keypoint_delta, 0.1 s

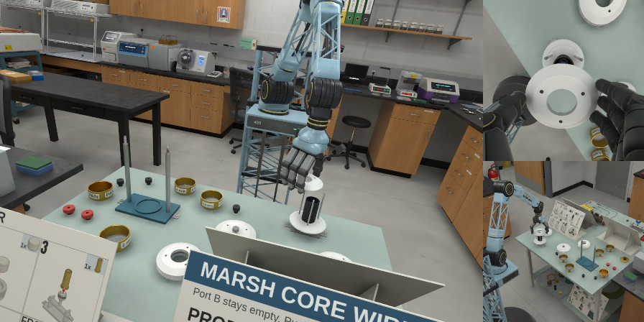R 255 433 837, 0 100 0, -72 -1 -70, 118, tips 0 -74 176, 30 60 178, 0 67 178, -30 60 178. Base. Camera 619, 5 43 90, 99 -11 0

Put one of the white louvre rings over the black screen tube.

R507501492489499490511499511t500516502i500492500m500489501r500491500 B500500500
